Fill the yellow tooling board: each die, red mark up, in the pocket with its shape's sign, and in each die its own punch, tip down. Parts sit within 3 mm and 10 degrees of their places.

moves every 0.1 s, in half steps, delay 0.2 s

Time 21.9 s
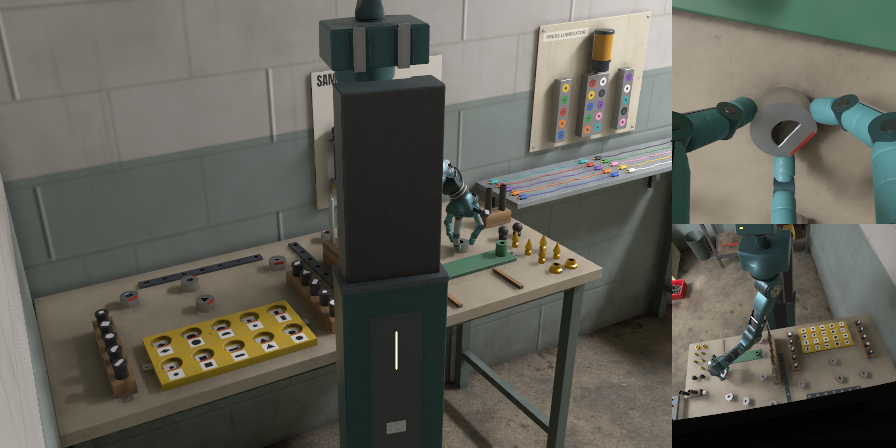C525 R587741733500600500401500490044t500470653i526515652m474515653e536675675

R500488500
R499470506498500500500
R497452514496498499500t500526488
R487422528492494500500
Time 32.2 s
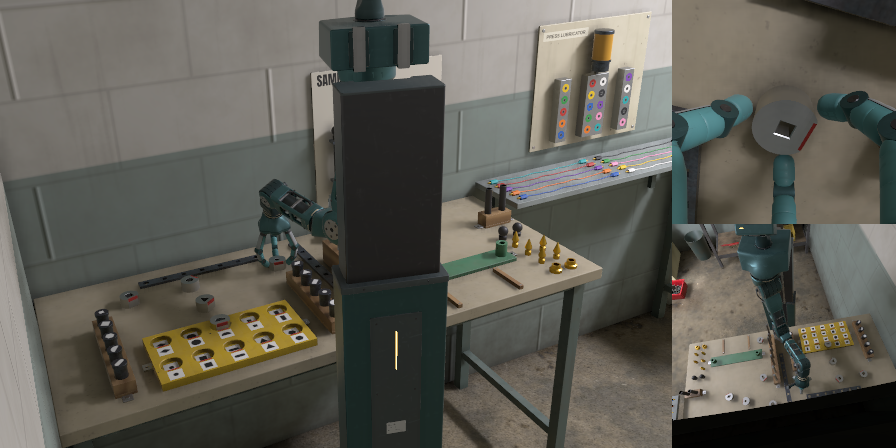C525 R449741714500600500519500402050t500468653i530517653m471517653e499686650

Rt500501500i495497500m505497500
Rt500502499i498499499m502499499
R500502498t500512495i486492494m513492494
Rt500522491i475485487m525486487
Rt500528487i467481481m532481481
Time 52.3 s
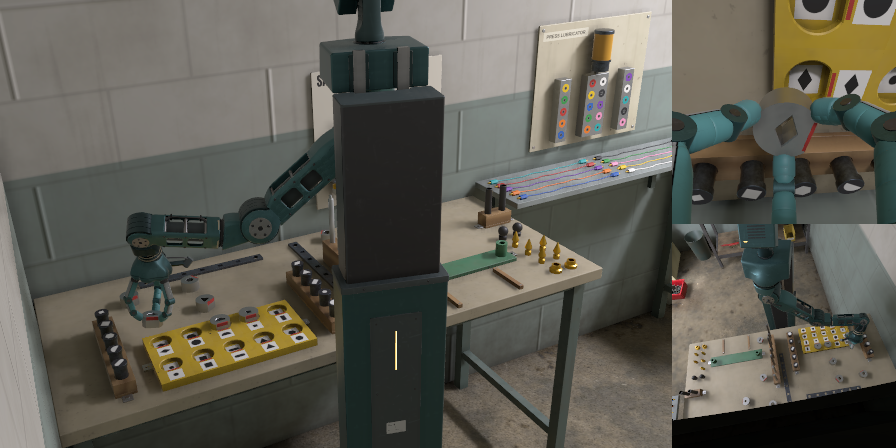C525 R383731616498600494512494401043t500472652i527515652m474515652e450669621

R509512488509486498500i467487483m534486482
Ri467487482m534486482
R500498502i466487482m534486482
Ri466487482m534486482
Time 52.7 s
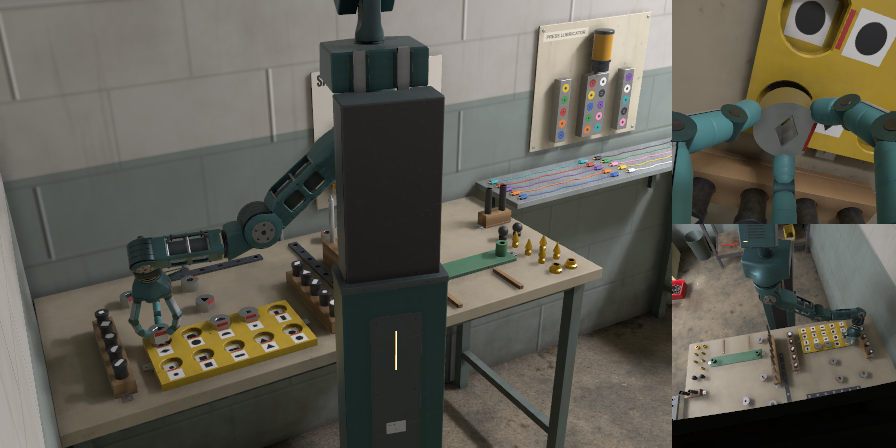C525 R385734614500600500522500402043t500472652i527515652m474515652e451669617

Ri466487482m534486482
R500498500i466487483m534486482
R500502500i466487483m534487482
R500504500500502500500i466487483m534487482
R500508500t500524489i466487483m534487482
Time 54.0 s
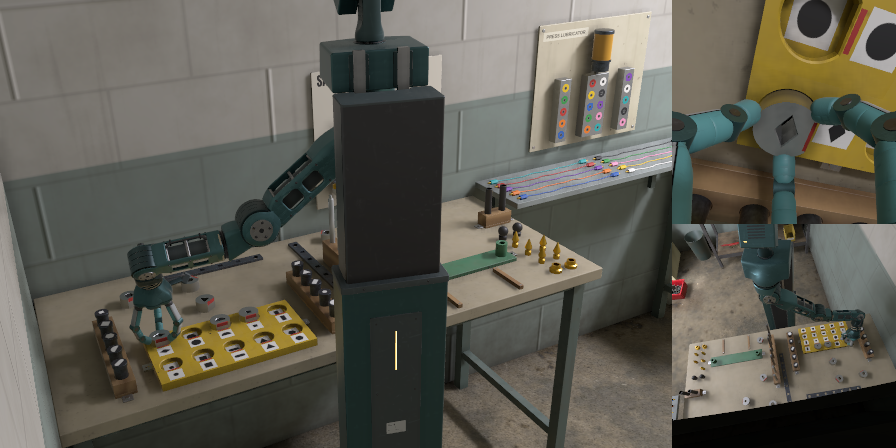C525 R385739614500600500521500402043t500472652i527515652m474515652e450668617

R500504502t500503499i496498499m504498499
R500504502t500499500i501500500m499500500
Rt500499500i501500500m499501500
Rt500498500i501500500m499501500
Rt500498500i501501500m499501500
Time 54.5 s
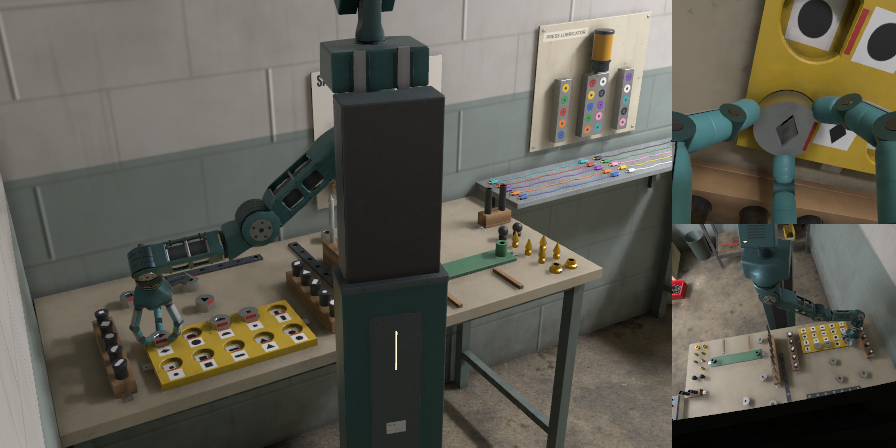C525 R385739614500600500521500402048t500470652i529517652m472516652e450668617

R500496500t500491500i506503500m494504500
R500478500t500487500i512507500m490506500
R501464504500508502500i510505500m492505500
R498460516495524503500i504502500
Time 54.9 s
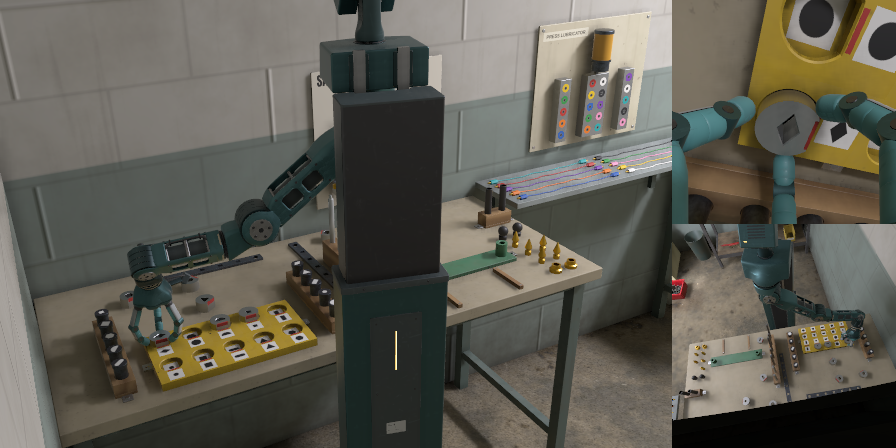C525 R384736614499600500520500402066t500459652i537521652m465520652e450668617

R495466530490540506500
R490478541488556507500
R491492547486568509500
R490498551486572509500
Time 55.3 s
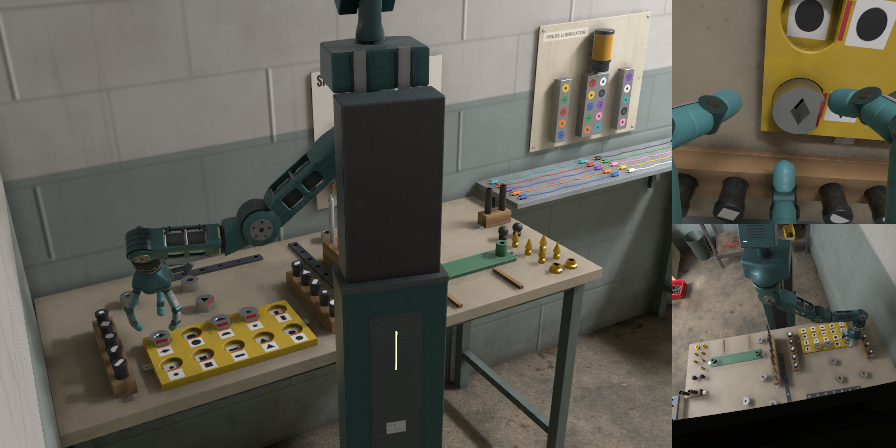C525 R383730621493600493485492401071t500456652i539522652m462522652e449668621

R492504552488572507500
R490506549488574507500
R490508549488574507500
R494510550490572508500
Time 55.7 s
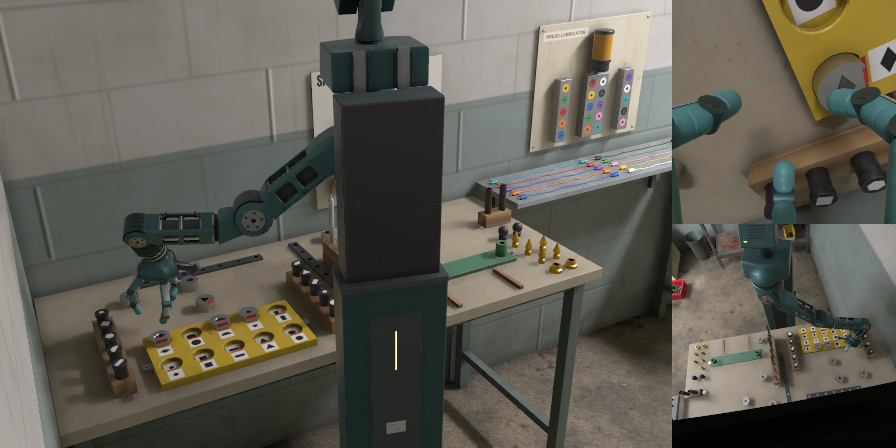C525 R381731631483598490442482421071t500456652i539522652m462522652e445666629

R494512550490572508500
R497512549490574506500
R497508549492574506500
R499506547493574504500
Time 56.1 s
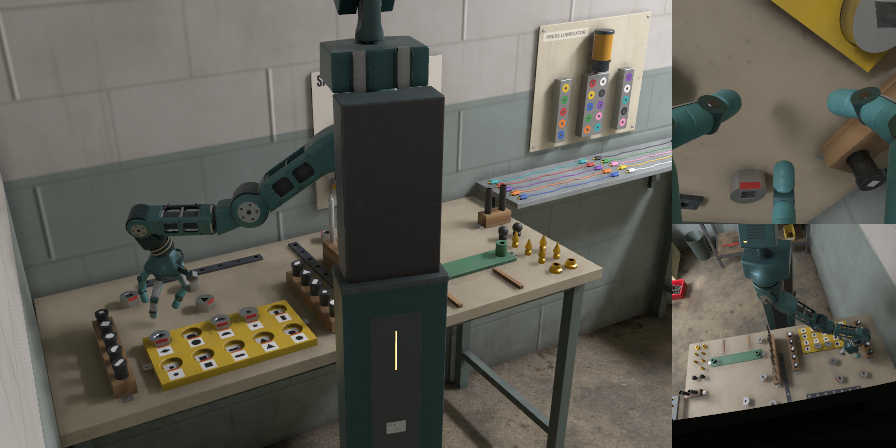C525 R379734643473596496408473472071t500456652i539522652m462522652e444664638

R503504546491574502500
R505500548491574502500
R507498549492574500500
R509494547492574498500
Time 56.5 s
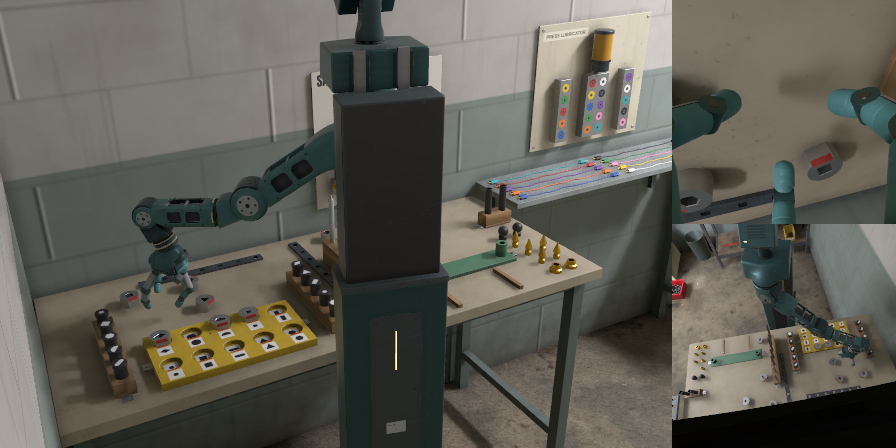C525 R380734654472596507408471527071t500456652i539522652m462522652e444664645

R509492547490574498500
R510492546490574498500
R512490546490574498500
R514490546488572497500
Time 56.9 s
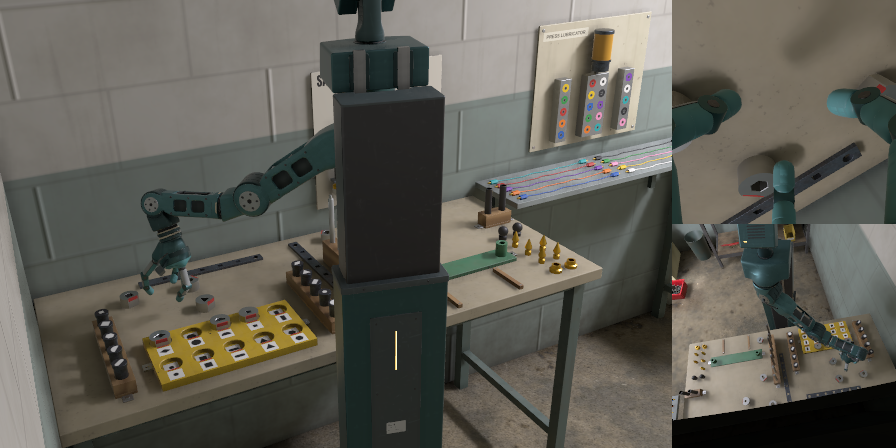C525 R381733663478597513432475569071t500456652i538522652m462522652e446664653

R514490546488572497500
R514488544489574495500
R514488544487574495500
R514490546486572497500
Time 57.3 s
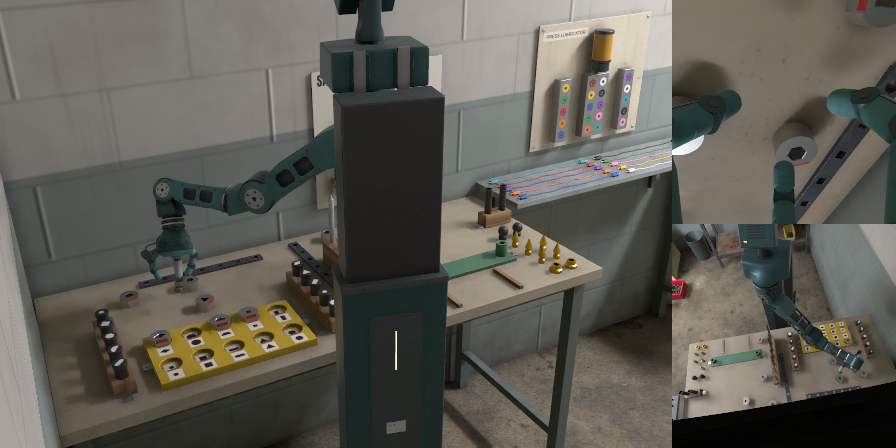C525 R385731673489598514479484596071t500456652i538522652m462522652e449666660

R514494544486572497500
R513498542484570496500
R512506538484562496500
R509518531488548497500
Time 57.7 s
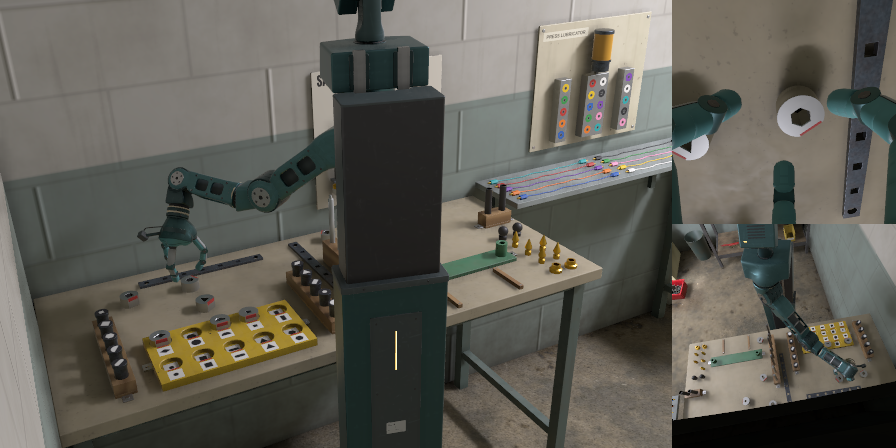C525 R388729682498600506533495594071t500456652i538522652m462522652e454668666

R506522520492532498500
R502514509496516499500
hold
hold
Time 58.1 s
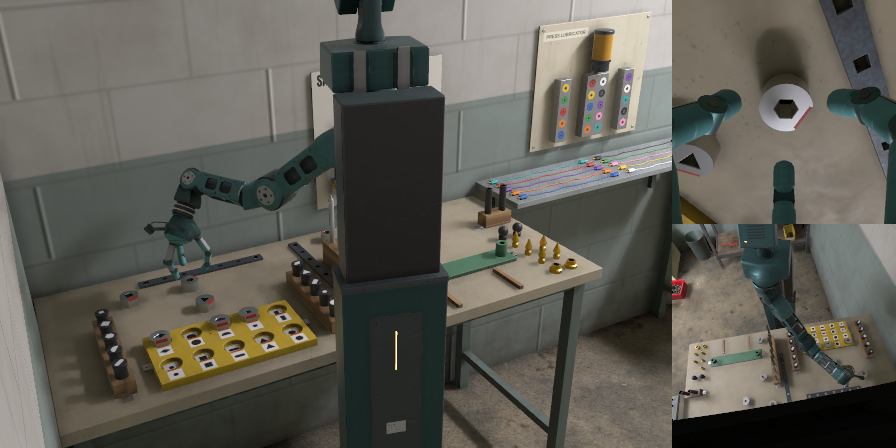C525 R389733686500600500556500583071t500456652i538522652m462522652e456669669

R500508500t500501500i499499500m501499500
R501518502t500505500i496498500m504498500
R501528502
R500532500t500505500i496498500m504498500
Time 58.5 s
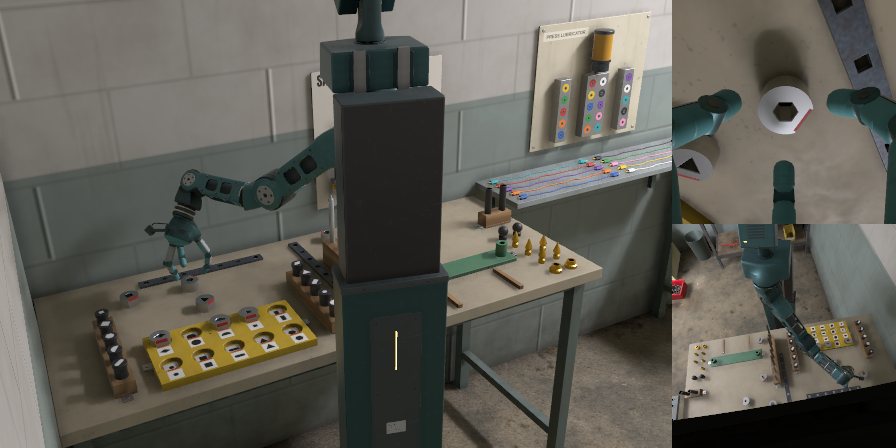C525 R389735687500600500556500583067t500459652i537521652m464521652e456668669

R500528500t500505500i496498500m504498500
R500522500t500505500i496498500m504498500
R500512500t500505500i496498500m504498500
Rt500505500i496498500m504498500
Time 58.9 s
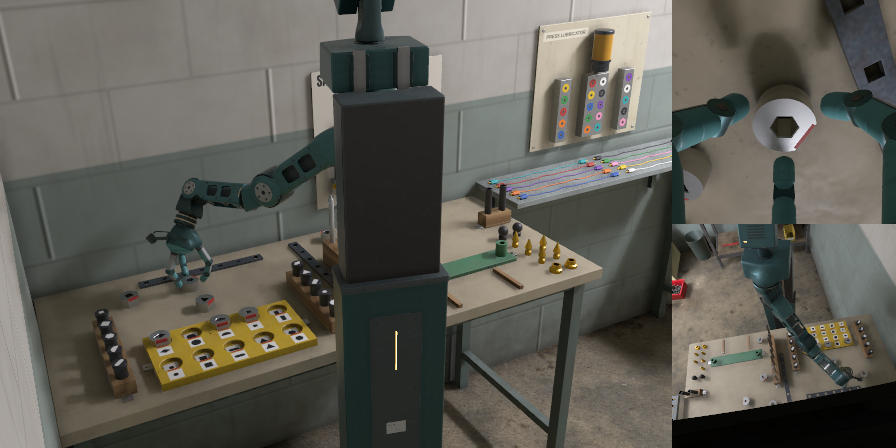C525 R389741687500600500556500583056t500465652i532519652m468518652e454667670

Rt500505500i496498500m504498500
Rt500505500i496498500m504498500
Rt500499500i496498500m504498500
Rt500499500i496498500m499500500
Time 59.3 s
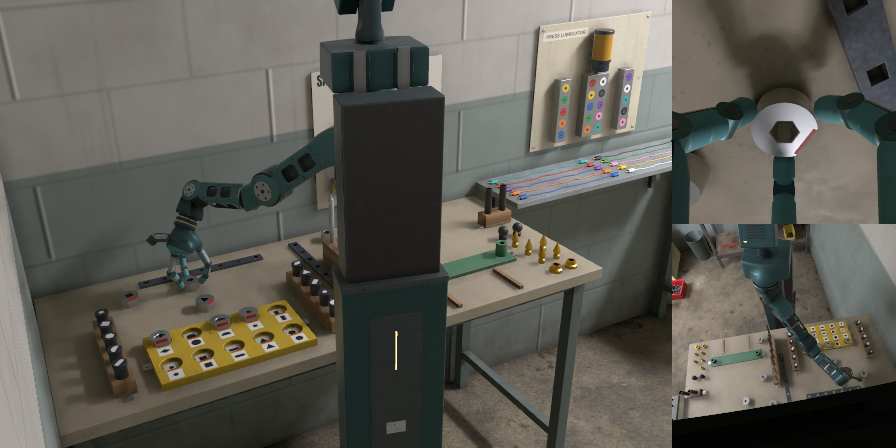C525 R389741687500600500556500583048t500469653i528516652m471517652e454666670

Rt500506498i494497498m506496498
Rt500517494i482490492m519489492
Rt500525489i472484484m530483484
Rt500526488i469482482m532482482
hold
R500494500
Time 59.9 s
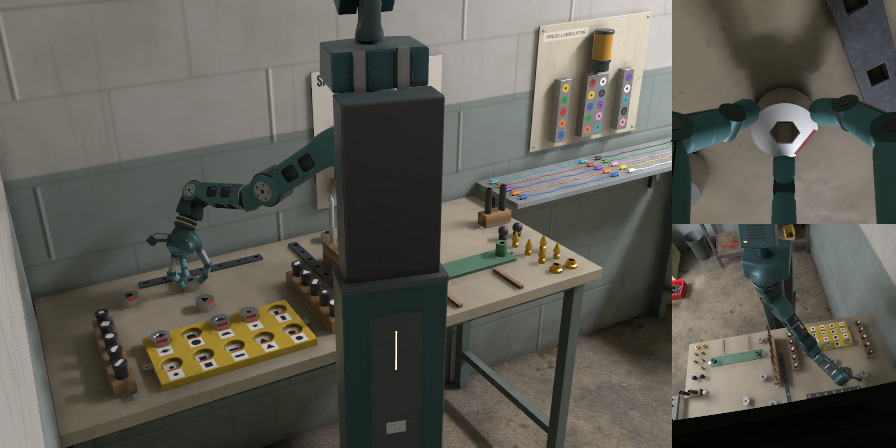C525 R389741687500600500556500583043t500471652i526515652m473515652e454666670

R500488500502498500500
R501476502505490503500
R505466503511480505500
R511466505519462509500
R515474508526446510500
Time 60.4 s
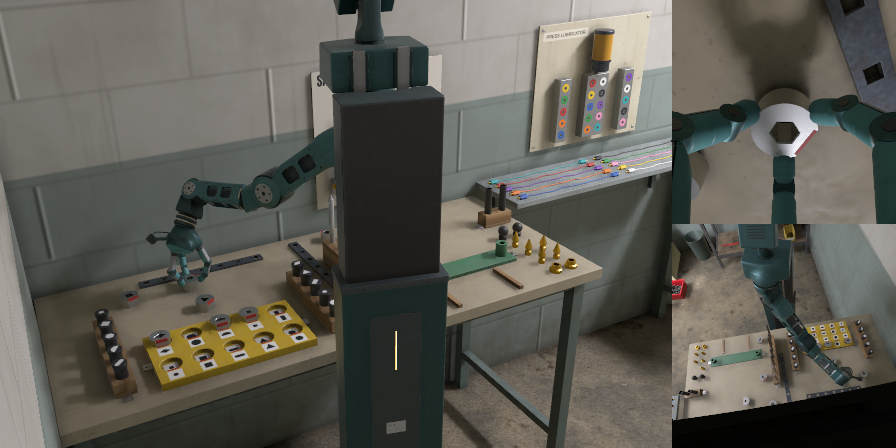C525 R389737687498600504550497587043t500471652i526515652m473516652e456670668

R516486512530440511500
R516494512532436512500
R518496512533434510500
R520496513531436509500
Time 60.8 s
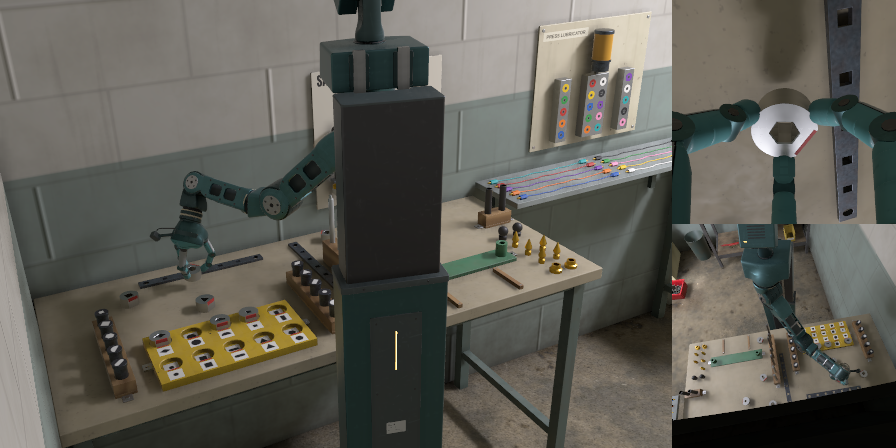C525 R392734690486597520515482597043t500471652i526515652m473516652e462677664

R520496513531436509500
R521496513531434507500
R522492511531434507500
R522490509531434507500
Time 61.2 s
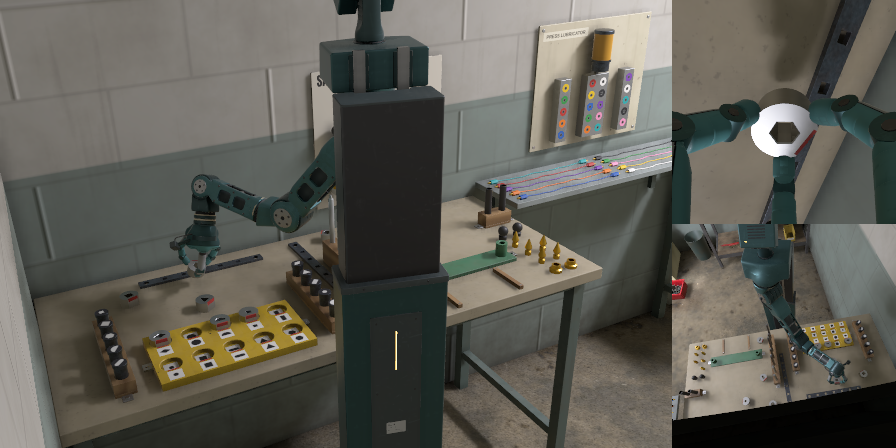C525 R396733693463588531465456583043t500471652i526515652m473516652e469683660

R525486508532434506500
R527482507532434504500i470483483m532483482
R528480505530436503500i470484483m532483482
R528478503529440501500i469484483m532483482
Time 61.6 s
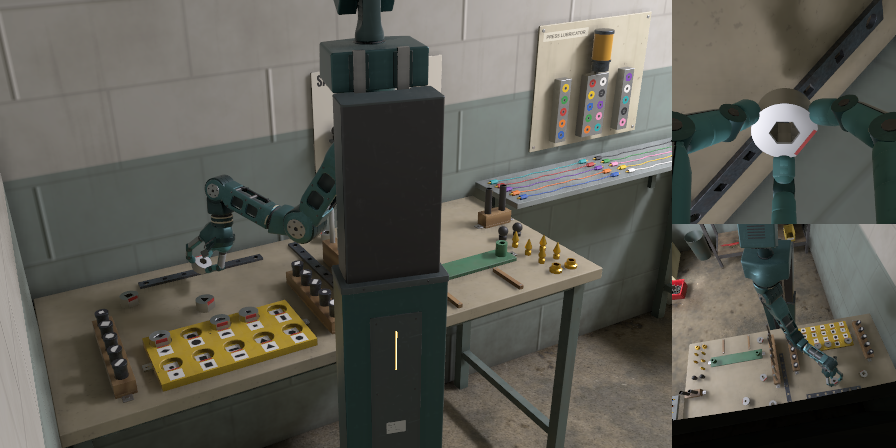C525 R400730695446579528438440550043t500471652i526515652m473515652e478689657

R524480502525452500500i469484483m532483482
R518484500517466498500i469484483m532483482
R508490500509482498500i469484483m532483482
R502496499504494501500i469484483m532483482
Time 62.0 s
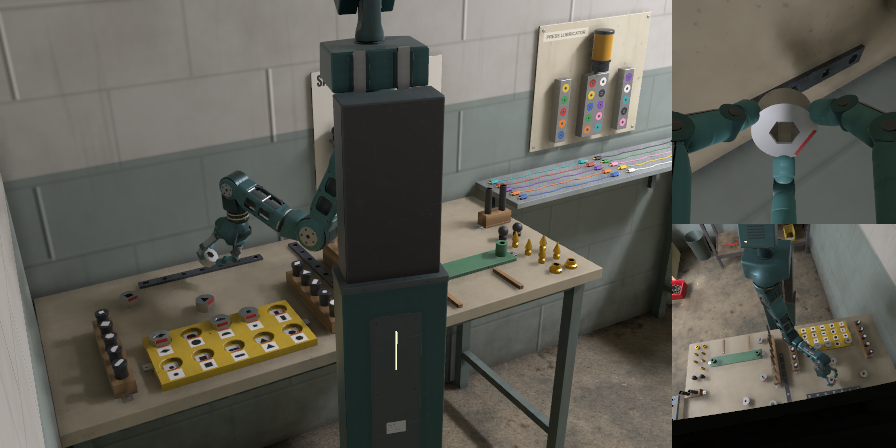C525 R406726696436575518425434507043t500471652i526515652m473515652e483692655

Ri469484483m532484482
R500498498500500500500i469484483m532484482
Ri469484483m532484482
Ri469484483m532484482 B499500501
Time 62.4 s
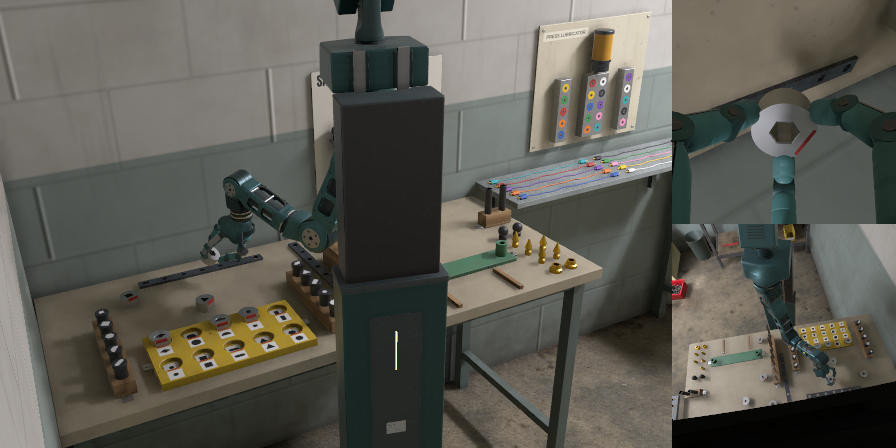C525 R406726696435574517425434503043t500471652i526515652m473515652e484692654

Ri469484483m532484482 B491500509
Ri469484483m532484482 B477499526
R500496492i469484483m532484482 B462498549
Ri469484483m532484482 B451496566
